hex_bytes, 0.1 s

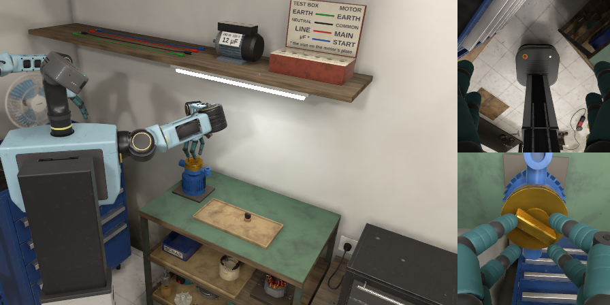R -124 831 1580, 0 100 0, -44 0 -90, 29, tips 18 -23 131, 19 22 131, -19 22 131, -19 -22 131. L -632 622 1481, 0 100 0, 97 0 24, 112, tips 19 66 131, 19 -66 131, -19 -66 131, -19 66 131. Base. Camera 1038, 2 46 89, 100 -4 0

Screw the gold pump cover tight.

8057FF856805802631BCF800800800800800800800800800800800800800800800800800800000800800800800800800800800800800800800800800800
